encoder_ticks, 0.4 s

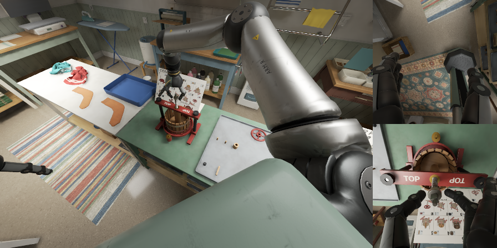R joints 112 16 -132 65 -65 33 93, 682 -215 1113, 0 0 -100, 70 72 0, 36, tips 0 -27 145, 23 94 137, 0 26 147, -23 94 137. L joints -19 133 22 128 -74 26 -111, 406 380 1217, -6 20 -98, 23 -95 -21, 126, tips 0 76 145, 23 -74 147, 0 -74 147, -23 -74 147. Torso joints 874. Base. Head -24 52. Camera 139 -44 1596, 55 -24 -80, -41 -91 0
3321,2228,544,2788,1309,2422,3107,36,0,-27,145,23,94,137,0,26,147,-23,94,137,1837,3558,2301,3503,1212,2339,789,126,0,76,145,23,-74,147,0,-74,147,-23,-74,147,874,0,0,2048,1775,2639

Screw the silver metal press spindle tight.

3331,2225,525,2797,1328,2432,2535,36,0,-28,145,23,102,130,0,27,147,-23,102,130,1837,3559,2302,3503,1212,2339,790,126,0,76,145,23,-74,147,0,-74,147,-23,-74,147,874,0,0,2048,1776,2639
